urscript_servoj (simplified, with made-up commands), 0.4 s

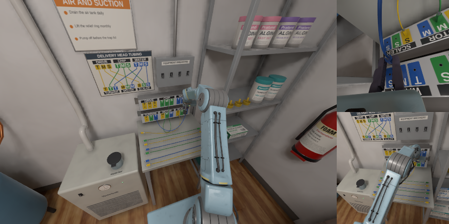R joints 25 47 16 73 -30 41 2, 737 -202 201, 43 -12 -89, 28 96 1, 13. Torso joints 532. Camera 24 159 735, 77 -23 -59, -29 -96 0
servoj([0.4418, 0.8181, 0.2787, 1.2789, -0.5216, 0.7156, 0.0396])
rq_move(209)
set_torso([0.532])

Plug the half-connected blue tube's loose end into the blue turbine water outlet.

servoj([0.4972, 0.9193, 0.4791, 1.1121, -0.5630, 0.7434, -0.2461])
rq_move(253)
